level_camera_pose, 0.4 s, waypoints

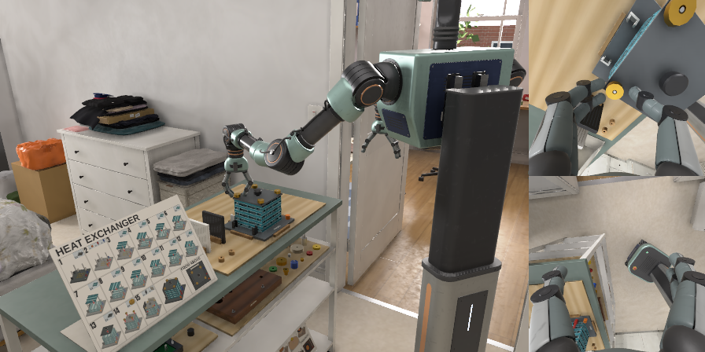R 492 533 1763, 1 100 -1, 79 -1 -61, 126, tips 0 -80 143, 12 78 144, -12 79 144. L -120 600 1506, 0 100 0, 100 0 -4, 33, tips 0 26 146, 12 -24 146, -12 -23 146. Base. Camera 759, -1 33 94, 100 3 0
R623633691501600499579499439126t500500500i500500500m500500500 L470650627500600500600500496033t500500500i500500500m500500500 B500500500

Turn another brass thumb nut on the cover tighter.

Rt500501500 L470650627500600500567500574032
